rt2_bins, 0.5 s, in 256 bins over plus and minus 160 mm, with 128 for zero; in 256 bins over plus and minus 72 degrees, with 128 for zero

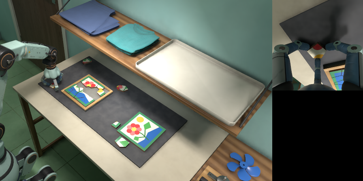R 447 114 14, 0 0 -100, 64 -77 0, 49, tips 0 -32 133, 28 16 133, -28 17 133. Base. Camera -202 -1010 1178, 58 44 -69, 66 -75 7

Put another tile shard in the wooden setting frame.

0 128 128 128 128 128 128 186 128 128 128 125 126 127 132 126 126 128 128 128
